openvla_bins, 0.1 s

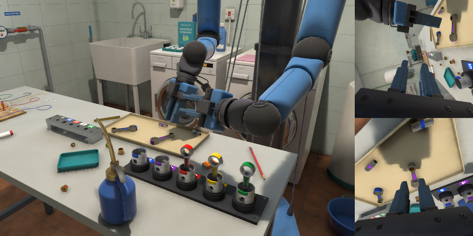R -18 0 923, -34 93 14, 59 32 -74, 22. L 26 -36 745, -67 -18 72, -23 97 2, 26. Base. Camera 441, 0 -92 -40

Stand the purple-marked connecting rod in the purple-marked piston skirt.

126 133 128 128 128 128 59 128 128 128 128 128 128 70 128 128 128
